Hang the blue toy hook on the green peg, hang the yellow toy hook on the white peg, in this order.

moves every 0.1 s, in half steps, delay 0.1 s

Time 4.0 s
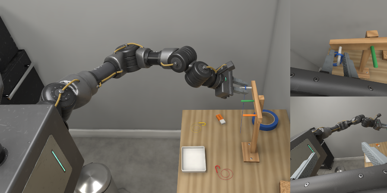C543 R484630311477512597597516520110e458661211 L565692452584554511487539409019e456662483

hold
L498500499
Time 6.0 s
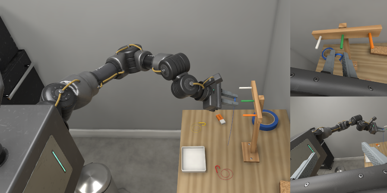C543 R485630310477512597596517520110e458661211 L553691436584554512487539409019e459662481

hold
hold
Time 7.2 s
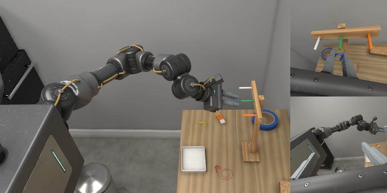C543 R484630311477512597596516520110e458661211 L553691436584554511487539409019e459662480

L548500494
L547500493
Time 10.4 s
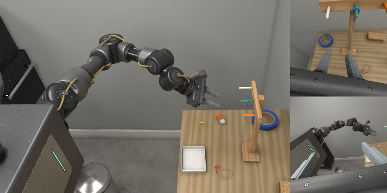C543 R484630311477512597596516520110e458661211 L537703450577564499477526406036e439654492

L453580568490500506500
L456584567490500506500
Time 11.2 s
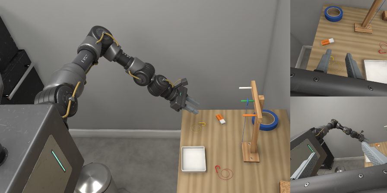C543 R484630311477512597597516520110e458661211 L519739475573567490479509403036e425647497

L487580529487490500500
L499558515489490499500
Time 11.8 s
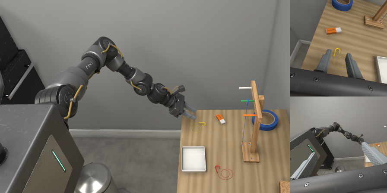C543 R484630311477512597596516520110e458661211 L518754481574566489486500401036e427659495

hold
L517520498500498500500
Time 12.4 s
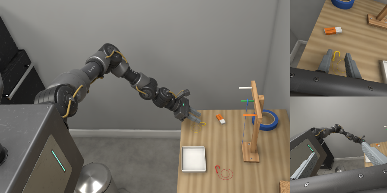C543 R484630311478512597597516520110e458661211 L524761480575566490487500401032e430666493

L515528497
L512522499
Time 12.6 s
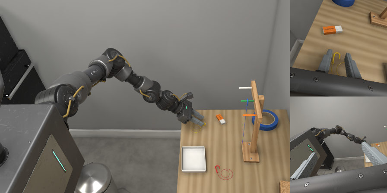C543 R485630311478512597596517520110e458661211 L526765479574566490488499401032e432671490

L511522497
L507514499
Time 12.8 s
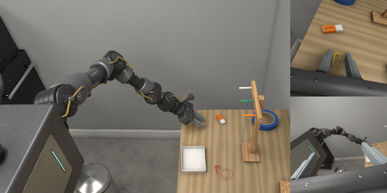C543 R484630311478512597597516520110e458661211 L528768479574566490488499401032e434674489

hold
hold
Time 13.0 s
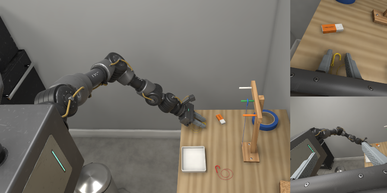C543 R484630311477512597597516520110e458661211 L528768479574566490488499401032e434675488

L500500500502500501468
hold
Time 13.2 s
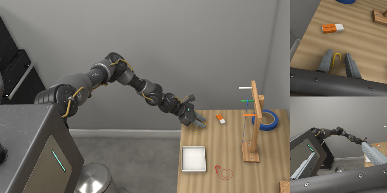C543 R484630311477512597597516520110e458661211 L528768479574566491488500401030e434675488

L500500500500500500500
hold
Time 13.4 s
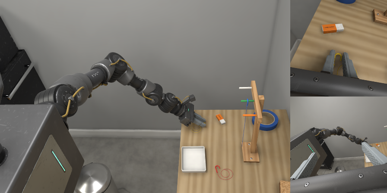C543 R484630311477512597597516520110e458661211 L528768479574567491488500401019e434675488

hold
hold
L496476500
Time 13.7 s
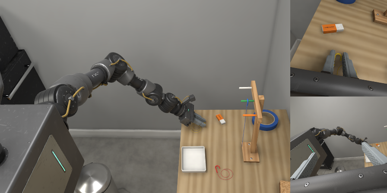C543 R484630311477512597596516520110e458661211 L528768479574566491488500401019e434675488

L494454499499500497500
L498434499496498486500
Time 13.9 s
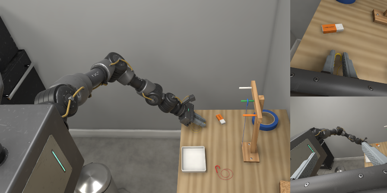C543 R484630311477512597596516520110e458661211 L528767479574566491488500401019e434674489

L505430491492498476500
L510418485490496468500
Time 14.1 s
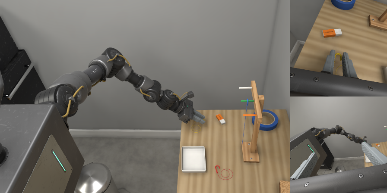C543 R484630311477512597596516520110e458661211 L527761479576564490488499401019e432670491

L515404476489496465500
L518396471489496465500
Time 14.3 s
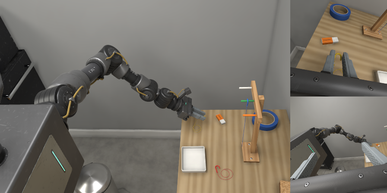C543 R484630311477512597596516520110e458661211 L528753477583555490489497401019e430667492

L520392466489496465500
L522392462489496465500
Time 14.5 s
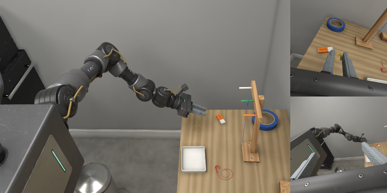C543 R484630311477512597596516520110e458661211 L530740474590542489491494401019e428663494

L524390458488498467500
L528394460490498468500
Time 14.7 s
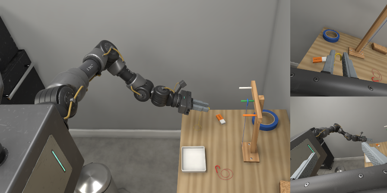C543 R484630311477512597596516520110e458661211 L532731471594533489491492401019e427662494

L530394459488496467500
L533396459489496465500
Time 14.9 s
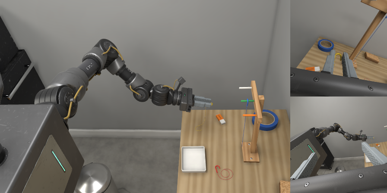C543 R484630311477512597596516520110e458661211 L535720467597522489491489401019e427661494

L536398458489496465500
L539406460489496465500
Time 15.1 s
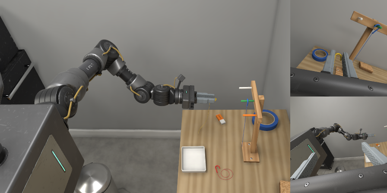C543 R484630311477512597596516520110e458661211 L539707462599507490491486401019e429664493

L542416463487496464500e530550477
L543434470489496465500e536560469
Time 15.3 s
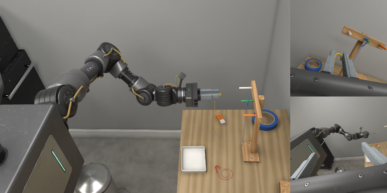C543 R484630311477512597596516520110e458661211 L542700458600498491491484402019e430666493

L543450478490496468500e536564465
L534470486492496473500e531558467
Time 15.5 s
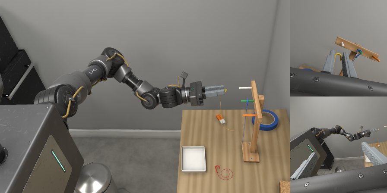C543 R484630311477512597597516520110e458661211 L547691455598482493489480403019e435675488

L524484492494496481500
L513494498497498489500
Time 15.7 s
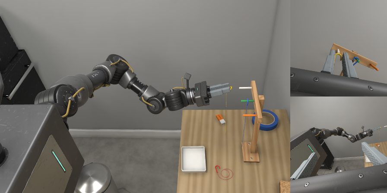C543 R484630311478512597597516520110e458661211 L550689454597475495489479403019e437678486

hold
hold
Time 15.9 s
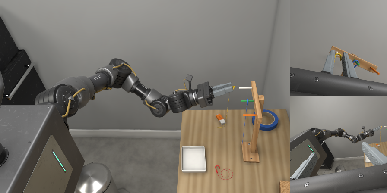C543 R484630311478512597596517520110e458661211 L552688453596471496489478403019e438681484

L498500499
hold
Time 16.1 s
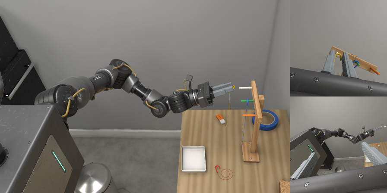C543 R484630311477512597597516520110e458661211 L552688453595470496489478403019e438681484

hold
hold
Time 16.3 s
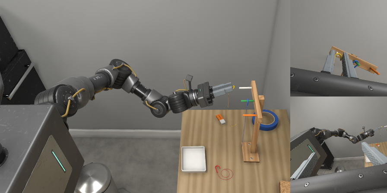C543 R484630311477512597597516520110e458661211 L552688453595471496489478403019e438681484

hold
hold
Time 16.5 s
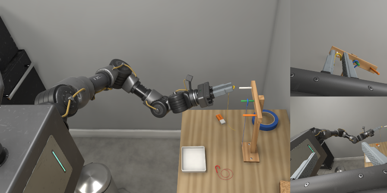C543 R484630311477512597596516520110e458661211 L552688453595471496489478403019e438681484

hold
hold
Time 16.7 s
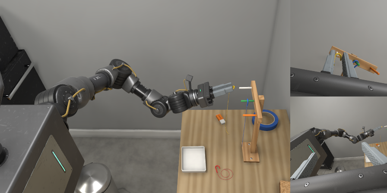C543 R484630311477512597597516520110e458661211 L552688453595471496489478403019e438681484

L519498499
L536498496
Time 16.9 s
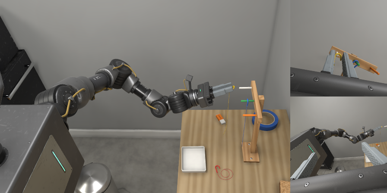C543 R484630311477512597597516520110e458661211 L552688453596471496489478403019e439682484

L548498494
L544502494
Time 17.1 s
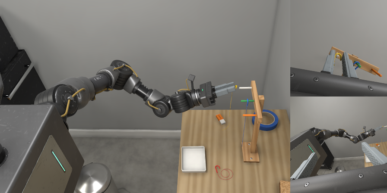C543 R484630311478512597597516520110e458661211 L555688453595470496489478403019e441682483

L531502496
L517504498
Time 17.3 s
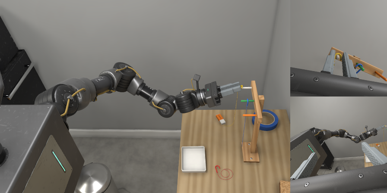C543 R484630311478512597596516520110e458661211 L560688452595470496489478403019e443684481

L507504499
hold
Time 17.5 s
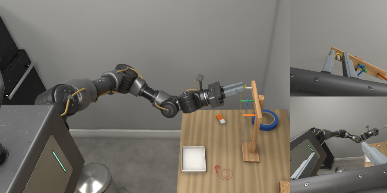C543 R484630311477512597596516520110e458661211 L562689452595471496489478403019e445685479

L500500500
hold
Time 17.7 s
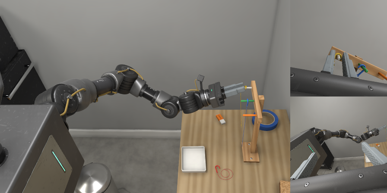C543 R484630311477512597597516520110e458661211 L563689452595470496489478403019e445685479

hold
hold
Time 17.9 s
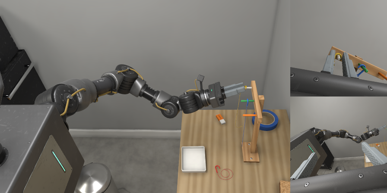C543 R484630311477512597596516520110e458661211 L563689452595471496489478403019e445685479

hold
hold
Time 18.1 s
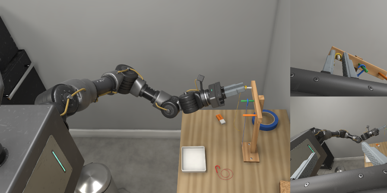C543 R484630311477512597596516520110e458661211 L563689452595471496489478403019e445685479

hold
L500500500500500500517
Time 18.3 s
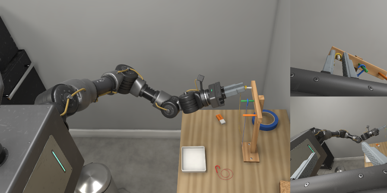C543 R484630311477512597597516520110e458661211 L563689452595471496489478403019e445685479

hold
hold
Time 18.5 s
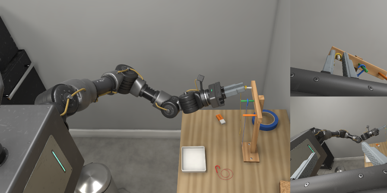C543 R484630311477512597596516520110e458661211 L563689452595471496489478403019e445685479

hold
L498500499
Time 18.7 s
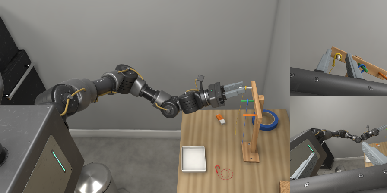C543 R484630311477512597596516520110e458661211 L563689452595471496489478403036e445685479

L481500501
L461500505500500500505
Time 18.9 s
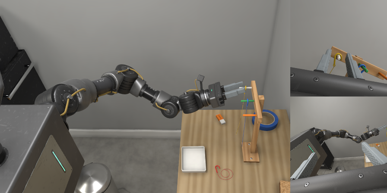C543 R484630311477512597596516520110e458661211 L563689452595471496489478403036e445685479

L442498508
L430498508500500500520
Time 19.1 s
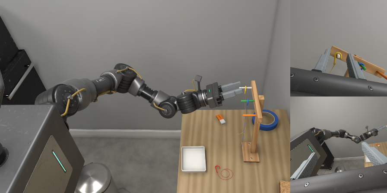C543 R484630311477512597596517520110e458661211 L558689453596471496489478403041e441683482

L422498511
L420498510501500498515
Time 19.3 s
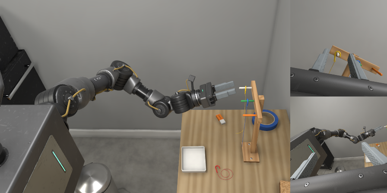C543 R484630311477512597596516520110e458661211 L552689453596471496489478403055e438682484

L430498508
L447500506
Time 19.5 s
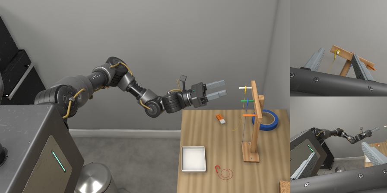C543 R484630311477512597596516520110e458661211 L544689455596471496489478403070e434679487

L470500505
hold
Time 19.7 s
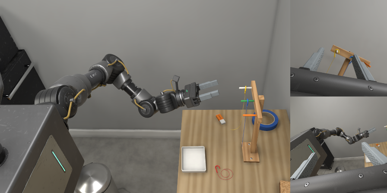C543 R484630311477512597596516520110e458661211 L538689455596471496489478403070e431677489

hold
hold
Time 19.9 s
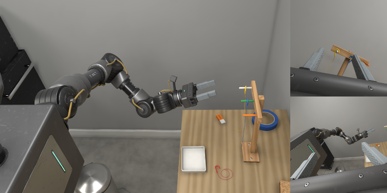C543 R484630311477512597597516520110e458661211 L537689456595471496489478403070e430676489

hold
hold
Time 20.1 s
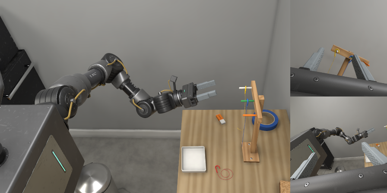C543 R484630311477512597596516520110e458661211 L537689456595470496489478403070e430676489

hold
hold
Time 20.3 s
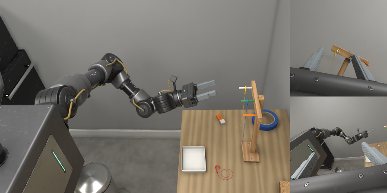C543 R484630311477512597596516520110e458661211 L537689456595470496489478403070e430676489

hold
hold
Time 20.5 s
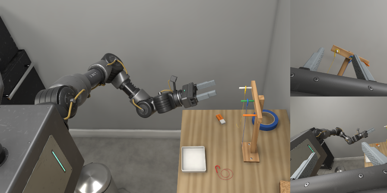C543 R484630311477512597597516520110e458661211 L537689456595470496489478403070e430676489

hold
hold
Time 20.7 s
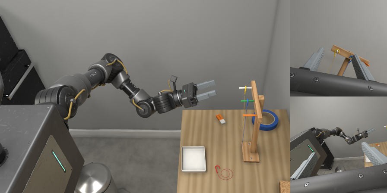C543 R484630311477512597596516520110e458661211 L537689456595470496489478403070e430676489

hold
hold
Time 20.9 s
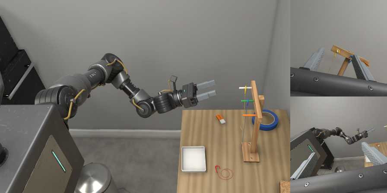C543 R484630311477512597597516520110e458661211 L537689456595470496489478403070e430676489

hold
hold
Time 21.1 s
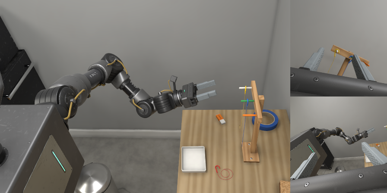C543 R484630311477512597597516520110e458661211 L537689456595470496489478403070e430676489

hold
hold
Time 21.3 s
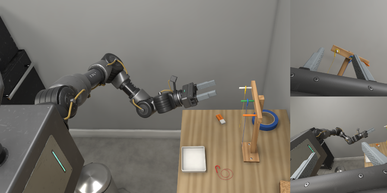C543 R484630311477512597596516520110e458661211 L537689456595470496489478403070e430676489

hold
hold
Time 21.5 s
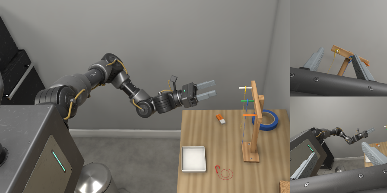C543 R484630311477512597597516520110e458661211 L537689456595470496489478403070e430676489

hold
hold
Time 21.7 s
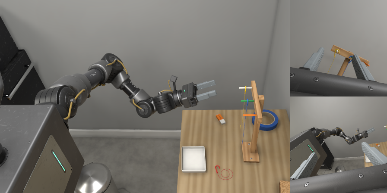C543 R484630311477512597597516520110e458661211 L537689456595470496489478403070e430676489

hold
hold
